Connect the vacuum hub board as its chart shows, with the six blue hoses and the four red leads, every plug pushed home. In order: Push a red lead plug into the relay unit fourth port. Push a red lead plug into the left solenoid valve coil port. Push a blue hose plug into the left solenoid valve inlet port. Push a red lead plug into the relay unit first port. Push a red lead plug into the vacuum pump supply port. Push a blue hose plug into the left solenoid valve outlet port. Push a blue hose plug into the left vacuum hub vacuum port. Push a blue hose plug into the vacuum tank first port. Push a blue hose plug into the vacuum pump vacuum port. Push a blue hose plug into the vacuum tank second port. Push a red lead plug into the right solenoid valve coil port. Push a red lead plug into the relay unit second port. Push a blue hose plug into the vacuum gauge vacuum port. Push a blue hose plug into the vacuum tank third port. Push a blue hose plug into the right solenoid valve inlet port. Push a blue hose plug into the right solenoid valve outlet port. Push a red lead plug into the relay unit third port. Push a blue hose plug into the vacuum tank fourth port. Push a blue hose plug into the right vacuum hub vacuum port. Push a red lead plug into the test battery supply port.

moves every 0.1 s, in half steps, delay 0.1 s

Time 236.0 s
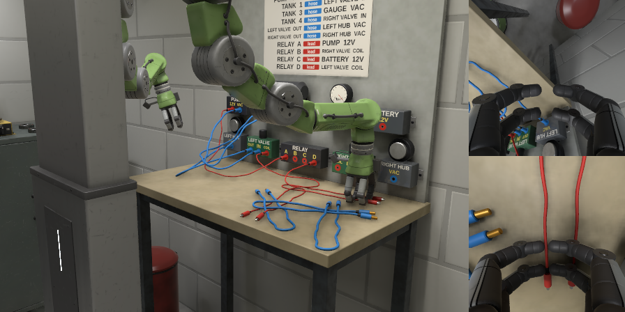C512 R593597547504600506554493584003t518491630i518509630m482510631r482490630e528522499 L447563665530595502493500600014t519515631i518485630m482485631r482515630e424515587

Rt500503501i500495500
Rt500504501i500495500
R497506496t500502498i500495497m500494497r500504498
Rt500508494i500486490m500484491r500514492
Rt500514489i500477482m500477484r500522485
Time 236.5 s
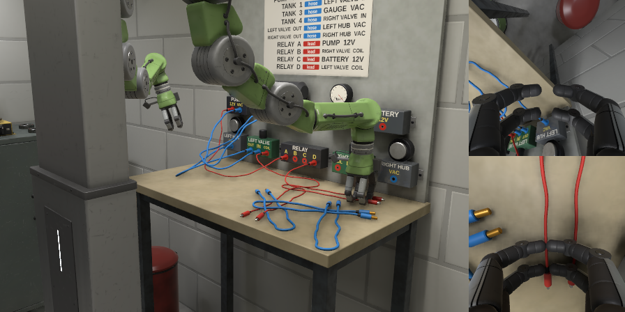C512 R593597547504600506554492584000t518492631i518507632m482510631r482490630e528522499 L447563665530595502493500600014t519515631i518485630m482485631r482515630e424515587

Rt500516489i500475481m500477483r500523484
Ri500476481
hold
Rt500513491i500479484m500481487r500519487
R499492496t500511493i500482488m500484491r500515491
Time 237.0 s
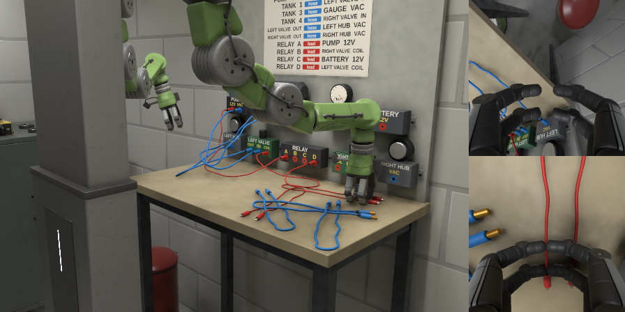C512 R593597547504600506554493584000t518492630i518507631m482507629r482492629e528522499 L447563665530595502493500600014t519515631i518485630m482485631r482515630e424515587

R499468496t500508495i500485491m500488493r500512493
R492440501500488500500t500506497i500489494m500492496r500508496
R477420509500466500500t500503498i500493496m500495498r500504498
R460426517498446502500r500505498
R445448527496432503500t500504498
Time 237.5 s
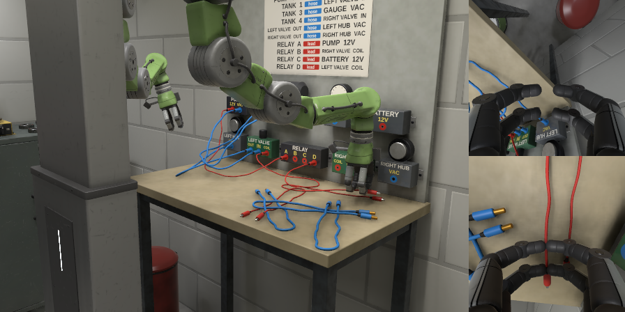C512 R591587547503600507545493589000t518492631i518507631m482507630r482491630e526520498 L448563665530595502493500600014t519515631i518485630m482485631r482515630e424515587

R438472532494424503500e480482513
R432488537494420501500e476486513 Le502506502
R435494539496420501500e476488513
R434500537496422501500
R446500537496422499500
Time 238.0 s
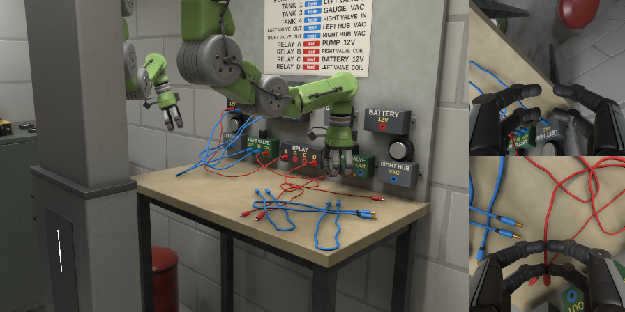C512 R575580556500600503481497598000t518492631i518507631m482508631r482491631e519517500 L447563665530595502493500600014t519515631i518485630m482485631r482515630e424516587

R458508536496424499500
R483510539498438500500
R511512541500464500500
R527510537502484500500
R520504517
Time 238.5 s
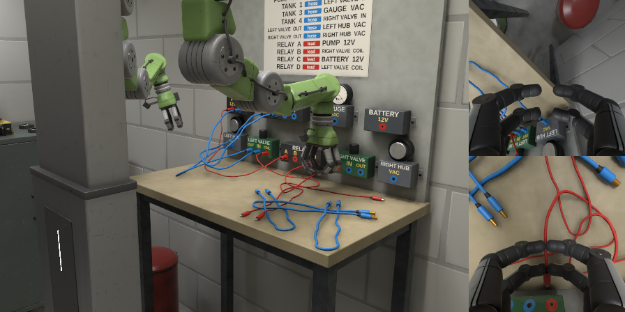C512 R568581566500600500431500573000t518492631i518507631m482508631r482491631e519515506 L447563665530595502493500600014t519515631i518485630m482485631r482515630e424515587

hold
hold
R497498496 L497496494
hold
hold
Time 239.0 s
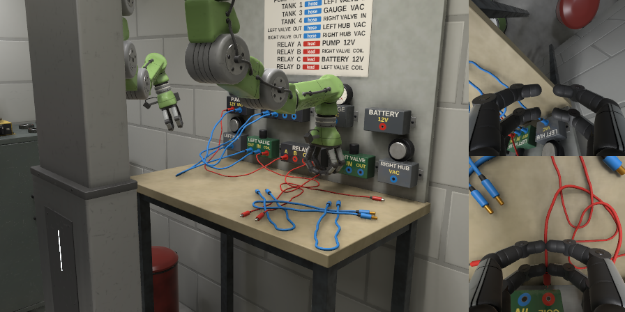C512 R570582568500600500430500571000t518492631i518507631m482508631r482491631e521514509 L447563665530595502493500600014t519515631i518485630m482485631r482515630e424515587

hold
R507494505
R511490511
R511490511
R507494507
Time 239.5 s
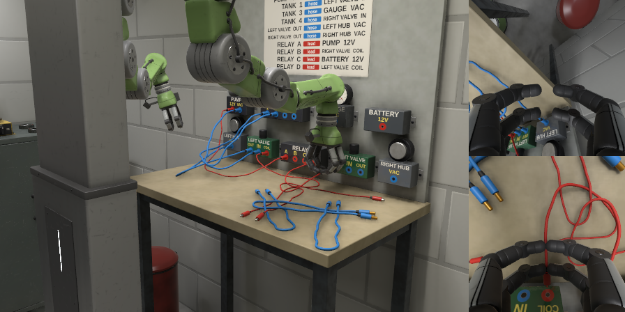C512 R572581570500600500430500571000t518492631i518507631m482508631r482491631e522513510 L447563665530595502493500600014t519515631i518485630m482485631r482515630e424515587

hold
hold
hold
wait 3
R501498496
R501498494
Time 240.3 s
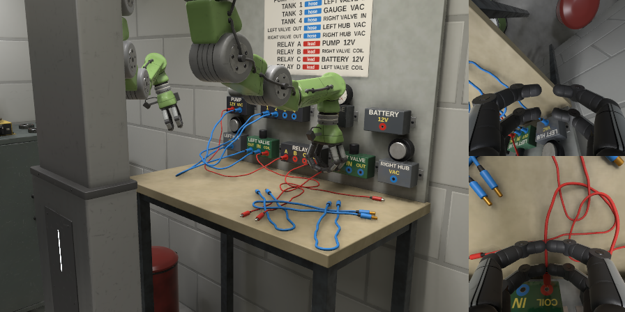C512 R572581571500600500430500571000t518492631i518507631m482508631r482491631e523512512 L447563665530595502493500600014t519515631i518485630m482485631r482515630e424515587

hold
hold
hold
R502500500498502498500
R504500503
R507500507
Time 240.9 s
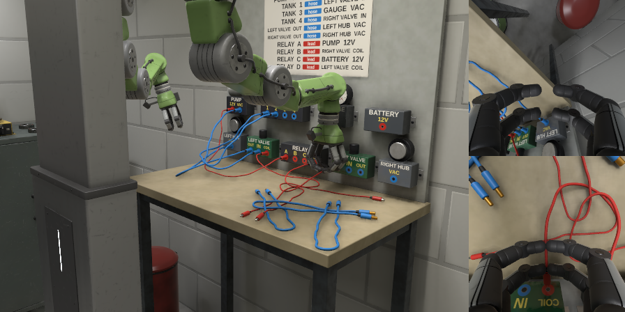C512 R573581571500600500430500571000t518492631i518507631m482508631r482491631e523512512 L447563665530595502493500600014t519515631i518485630m482485631r482515630e424515587

R509500507
R509502505502500498500
R506504501504500497500r500506497
Rt500505497i500492495m500494496r500507496
Rt500504498i500493496m500495497r500505497
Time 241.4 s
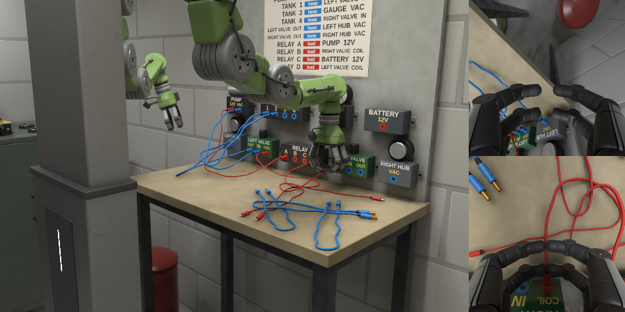C512 R574582573501600500430501572000t518492631i518507631m482508631r482491631e524512513 L447563665530595502493500600014t519515631i518485630m482485631r482515630e424515587

Rm500494497r500506497
Rt500505497i500492495m500493496r500507496
Ri500491495
Rt500506496i500490494m500492495r500508495
R504496501i500489493m500491495r500509495
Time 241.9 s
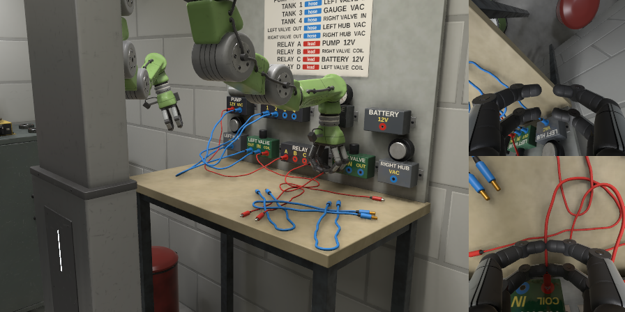C512 R574582573501600500430501572000t518492631i518507632m482508630r482491630e524512513 L447563665530595502493500600014t519515631i518485630m482485631r482515630e424515587

R508494503502500498500t500507495m500490494r500510494
R513490506503500496500i500488492
R517488510t500508495i500487491m500489493r500511493
R520488513i500486491m500488493r500512493
R522488515t500509494i500485490m500487492r500513492
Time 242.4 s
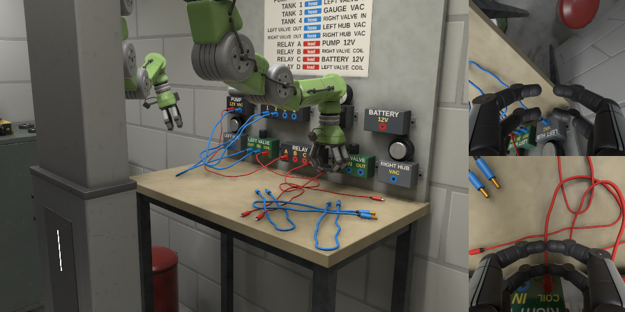C512 R575581573503600501430501572000t518492631i518506631m482508630r482492630e525512513 L447563664530595502493500600014t519515631i518485630m482485631r482515630e424515587

R524486517m500486491
R529482520t500510493i500484489m500485490r500514491
R531480522t500511493i500483488r500515490
R526484517i500482488m500484489
R517488510t500512492i500481487m500483488r500516489
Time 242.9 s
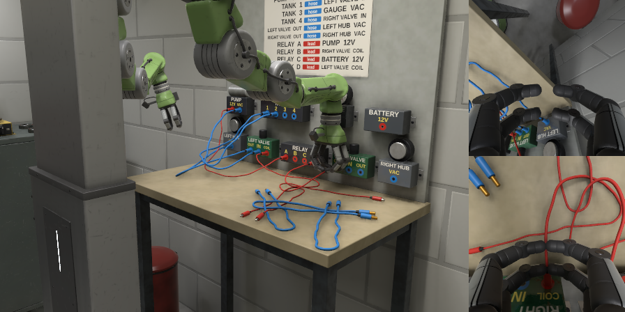C512 R576581574501600500431500572000t518492631i518506631m482508631r482492631e527510516 L446562664530595502493500600014t519515631i518485630m482485631r482515630e425515587

R508494503i500481486m500482487r500517488
R502496498t500513491i500480485m500481486r500518487
R499496496i500479485
Rt500514490i500478484m500480485r500519486
Ri500478483m500479485r500520485
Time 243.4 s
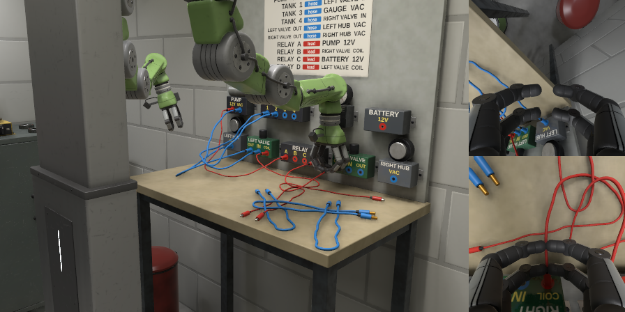C512 R576582574503600502430501572000t518492631i518506631m482508631r482492630e525512513 L447563665530595502493500600014t519515631i518485630m482485631r482515630e425515587

Rt500515490i500477483r500521485
hold
Rt500510493i500484488m500485489r500515490
Rt500500497i500497495m500497496r500503496
R499494496t500493500i500507499m500506500r500494500
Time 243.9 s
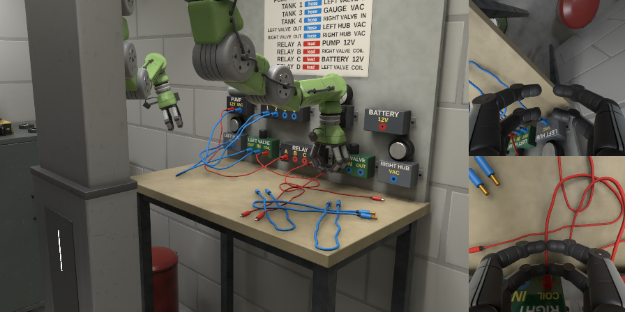C512 R576581574503600502430501572000t518492631i518507632m482508631r482492631e524512513 L447563665530595502493500600014t519515631i518485630m482485631r482515630e424515587

R497488494t500493500i500509499m500507500r500492500
R488472487t500493501i500509501m500507500r500492501
R483458476t500498500i500504500m500504500r500497500
R489464451502498498500i500501500m500501500
R507482429503498496500r500501500
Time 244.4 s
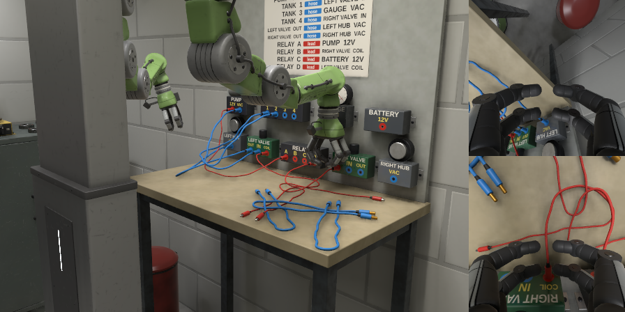C512 R574575571504600502430501572015t518485630i518515630m482515630r482484630e522512511 L447563665530595502493500600014t519515631i518485630m482485631r482515630e424515587

R542510422507500495500
R577528427509500493500
R594540431509500491500
R591540438509500491500
R568540451507500493500
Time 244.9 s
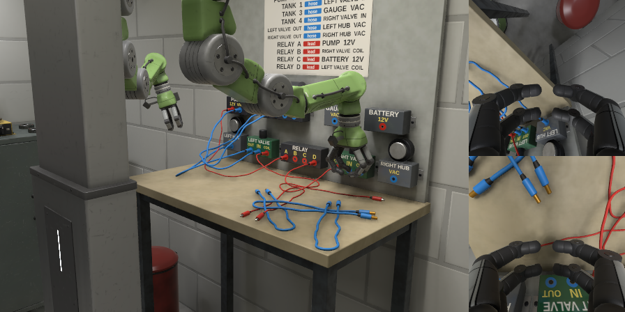C512 R589580553509599509430500571014t518485630i518515630m482515630r482485631e522517500 L447563665530595502493500600014t519515631i518485630m482485631r482515630e424515587

R544536468503500494500
R518524483501500496500
hold
hold
hold
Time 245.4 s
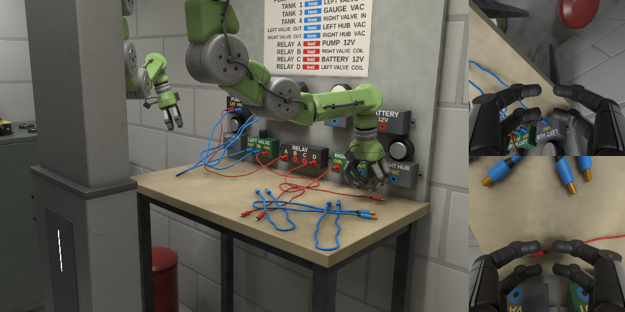C512 R598586548512598512430500571014t518485630i518515630m482515630r482485631e526519497 L447563665530595502493500600014t519515631i518485630m482485631r482515630e424515587

hold
hold
hold
R500500498
hold
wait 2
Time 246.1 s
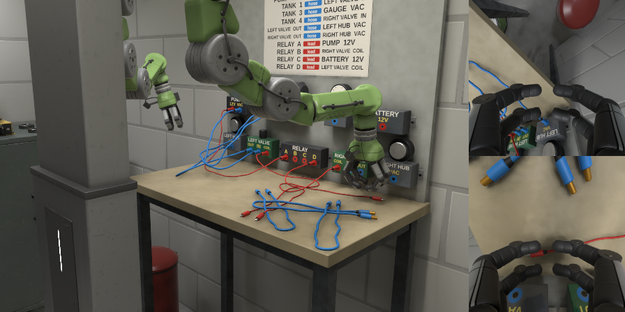C512 R598586548512598512430500571014t518485630i518515630m482515630r482485631e526519497 L447563665530595502493500600014t519515631i518485630m482485631r482515630e424515587

R514514512500494500500e522486515 Le500502502
R527532525500488500500
R523540523500486500500
R511538511502486500500
R502528502502486500500
R499514496500488500500
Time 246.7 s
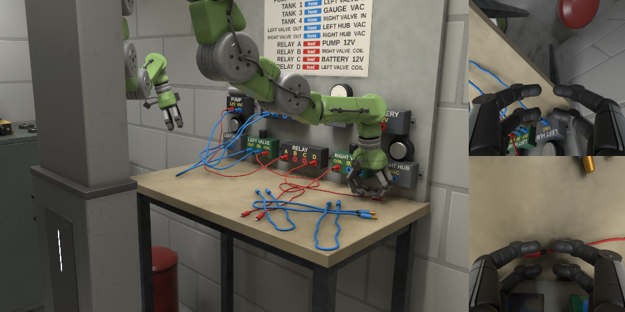C512 R602594553511599513424500565014t518485630i518515630m482515630r482485631e532516502 L447563665530595502493500600014t519515631i518485630m482485631r482515630e424516587

R493504491494490503500
R485502482491490507500
R477502477487490510500
R474502471487492510500
R472502471489494508500
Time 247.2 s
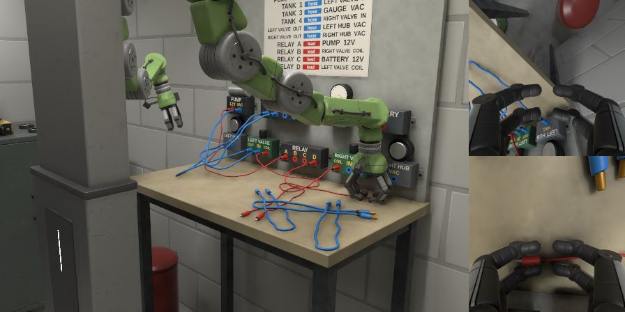C512 R599596550506600508418500557014t518485630i518515630m482515630r482485631e534515502 L447563665530595502493500600014t519515631i518485630m482485631r482515630e424516587

R472498471491494507500
R482490482495498505500
R493480495498506502500
R498470502498522500500
R494468503496540503500
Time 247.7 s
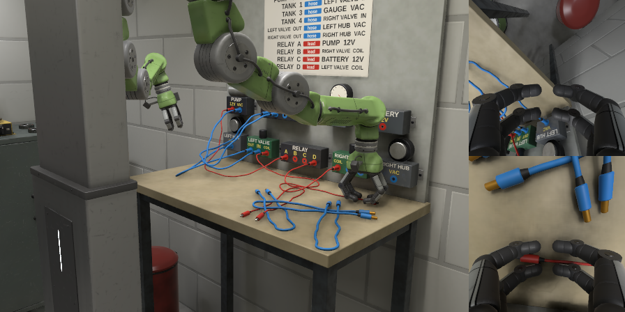C512 R594595545501600502417500555014t518485630i518515630m482515630r482485631e531516501 L447563664530595502493500600014t519515631i518485630m482485631r482515630e424516587

R492470501498558502500
R490474501500572502500
R490480501500578500500
R490486501500582500500
R492492503500582500500
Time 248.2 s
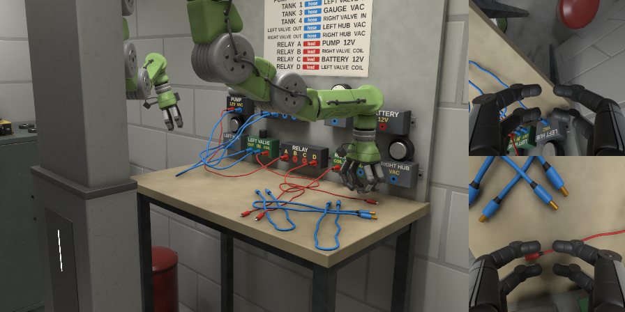C512 R592588546500600500455500590014t518485630i518515630m482515630r482485631e530516501 L447563665530595502493500600014t519515631i518485630m482485631r482515630e424516587

R495494505500582502500
R497496506500580500500
R499498506500578500500
R499500504500568500500
R503498504500552500500
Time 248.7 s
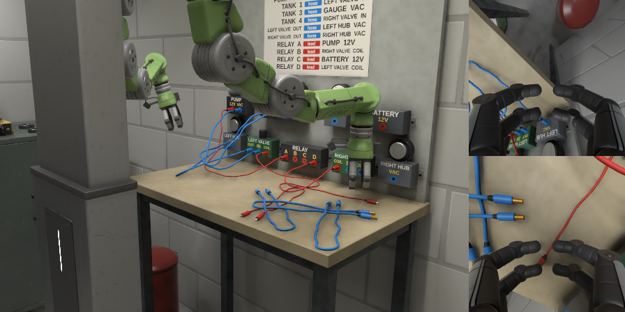C512 R591587547500600500526500597014t518485630i518515630m482515630r482485631e529517501 L447563665530595502493500600014t519515631i518485630m482485631r482515630e424516587

R502498502500530500500
hold
hold
hold
R502510498500512500500t500499500i500501500m500501500r500499500
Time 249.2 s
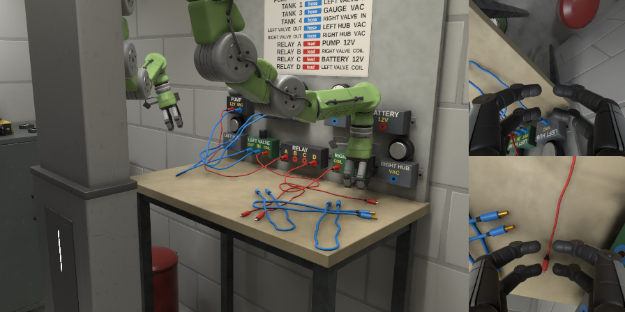C512 R592587548500600500549500587014t518485630i518515630m482515630r482485631e530518502 L447563665530595502493500600014t519515631i518485630m482485631r482515630e424516587

R506524497502524500500
R510536497502532500500
R509540495502532500500
R506536497500520500500
R502528498
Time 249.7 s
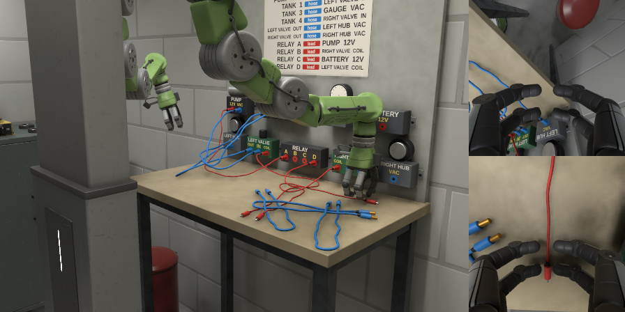C512 R593594548500600500567500574016t518484630i518516630m482516630r482484631e531519503 L447563665530595502493500600014t519515631i518485630m482485631r482515630e424516587

R500514498
hold
hold
Rt500500501i500500501
Rt500503501i500498501m500498501r500502501
R497504496500500500500t500505501i500496501m500496501r500504501
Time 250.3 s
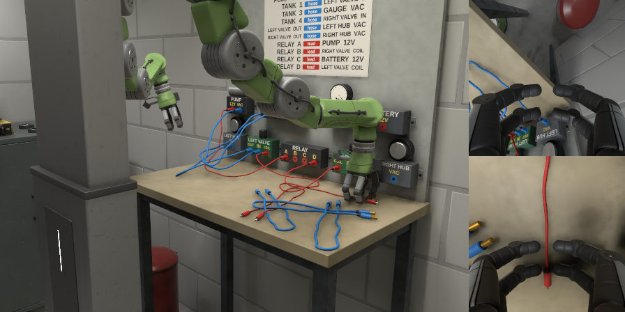C512 R594597548500600500568500574016t518484630i518516630m482516630r482485630e532519503 L447563665530595502493500600014t519515631i518485630m482485631r482515630e424516587

R497504496i500495500m500495500r500505500
Rt500504500i500495500m500495500r500505500
Rt500503500i500495500m500495500r500505500
Rt500503500i500495500m500501500r500499500
Rt500503500i500495500m500501500r500499500
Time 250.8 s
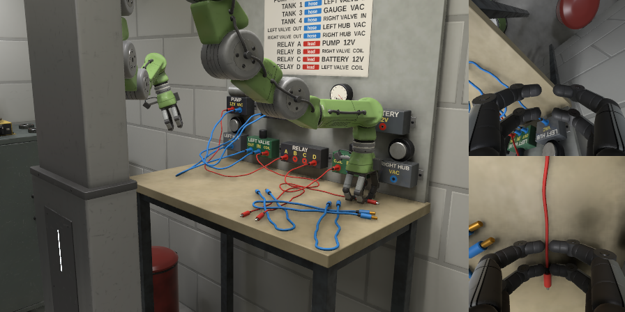C512 R594597548500600500568500573003t518491630i518510630m482510631r482490631e532519503 L447563665530595502493500600014t519515631i518485630m482485631r482515630e424516587

Rt500504500i500495500
Ri500495500
Rt500502500i500499500
Rt500506496i500490494m500491495r500509495
Rt500512491i500481487m500482489r500518489
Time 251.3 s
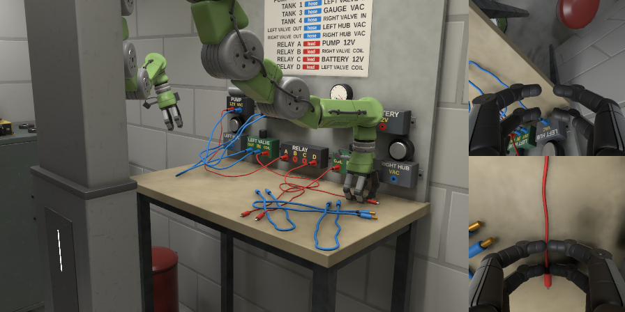C512 R594597548500600501568499573000t518493631i518508631m482511630r482489630e532519503 L447563665530595502493500600014t519515631i518485630m482485631r482515630e424516587

Rt500516487i500475480m500477483r500523483
Ri500475481m500478485
Rt500514489i500477483m500480486r500520486
Rt500512492i500480487m500484490r500516490
Rt500510494i500484490m500487493r500513493
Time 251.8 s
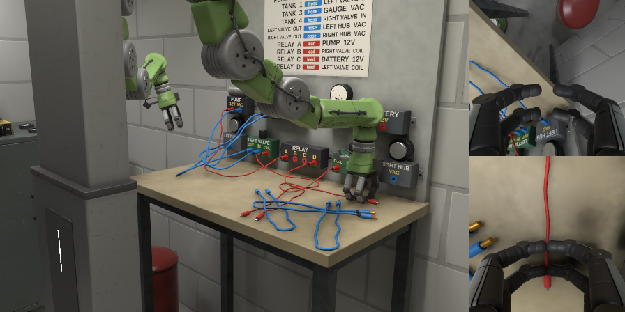C512 R594597548500600500568500573000t518493630i518507630m482508629r482492629e532519503 L447563665530595502493500600014t519515631i518485630m482485631r482515630e424516587

Rt500507495i500487493m500491495r500509495
Rt500505497i500491496m500495498r500506498
Rt500504498i500493497m500497499r500504499
hold
Rm500496498r500504498
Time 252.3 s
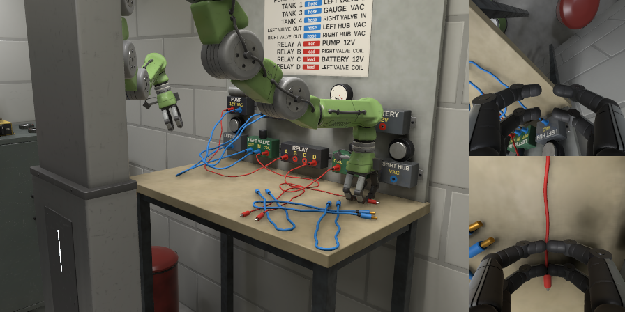C512 R594597548500600500568499573000t518493631i518507631m482508630r482492630e532519503 L447563665530595502493500600014t519515631i518485630m482485631r482515630e424516587

Rt500505497i500492496m500495498r500505497
R497498494i500491495m500494497r500506497
R495476493i500490495m500493497r500507497
R487446496500496500500t500504497i500493496m500496498r500504498
R472418504502484498500
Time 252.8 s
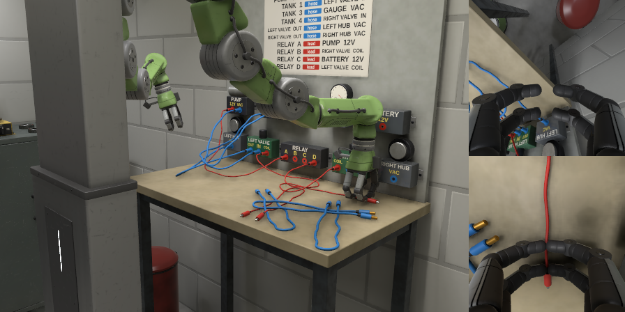C512 R593594548500600500568500574000t518493631i518507631m482508630r482492630e532519503 L447563665530595502493500600014t519515631i518485630m482485631r482515630e424516587

R452408516504468497500
R436412535504452497500
R424428554503440496500
R414450568505436495500
R409468575508436497500
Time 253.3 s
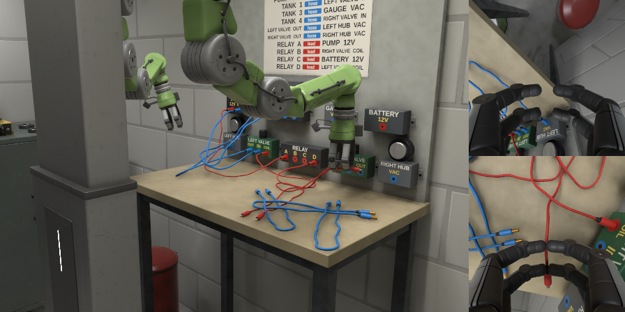C512 R579574556504600504536495593000t518492631i518507631m482509630r482492630e522519501 L447563664530595502493500600014t519515631i518485630m482485631r482515630e424516587

R407482575510436499500
R407492575510438499500
R407500575510438499500t500505497i500493496m500495497r500505497
R409508575510436501500i500492496m500494497r500506497
R411518574512434500500t500506496i500491495r500506496
